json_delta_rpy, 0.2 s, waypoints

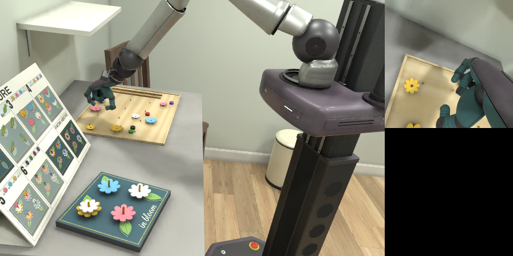R 575 -395 884, 0 0 -100, 74 -67 0, 29, tips 16 17 107, 16 77 108, 6 44 74, -10 40 66, -22 39 59. Base. Camera 660 720 1429, -33 -82 -48, -94 31 11

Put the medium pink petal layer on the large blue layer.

{"arm": {"position": {"x": 4.5, "y": -70.4, "z": -15.1}, "rotation": {"roll": -0.4, "pitch": -0.2, "yaw": -4.0}, "thumb": {"thumb_x": -0.1, "thumb_y": -0.3, "thumb_z": -0.2}, "index": {"index_x": -0.1, "index_y": -0.1, "index_z": 0.0}, "middle": {"middle_x": 0.0, "middle_y": 0.1, "middle_z": -0.3}, "ring": {"ring_x": -0.1, "ring_y": 0.0, "ring_z": 0.1}, "little": {"little_x": 0.7, "little_y": 0.0, "little_z": -0.4}}, "base": {"forward": -0.1, "left": -0.1, "turn_left": 0.0}}
